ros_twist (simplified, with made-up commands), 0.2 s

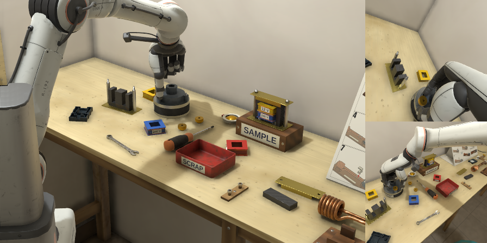R 639 -340 87, 0 1 -100, 100 -1 0, 18, tips 22 39 176, 22 95 178, 9 61 100, -14 58 87, -30 56 81. Base. Camera -1066 -263 799, 90 -8 -43, -8 -100 1

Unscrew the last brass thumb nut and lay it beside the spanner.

twist: {linear: {x: -0.004, y: 0.004, z: -0.001}, angular: {x: 0.04, y: -0.02, z: -0.87}}
gripper: {position: 0.018}
thumb: {thumb_x: 0.000, thumb_y: 0.000, thumb_z: 0.000}
index: {index_x: 0.000, index_y: 0.000, index_z: 0.000}
middle: {middle_x: 0.001, middle_y: -0.001, middle_z: 0.007}
ring: {ring_x: 0.001, ring_y: 0.000, ring_z: 0.011}
little: {little_x: -0.002, little_y: 0.001, little_z: 0.005}
cmd_vel: {linear: {x: 0.000, y: 0.000}, angular: {z: 0.00}}
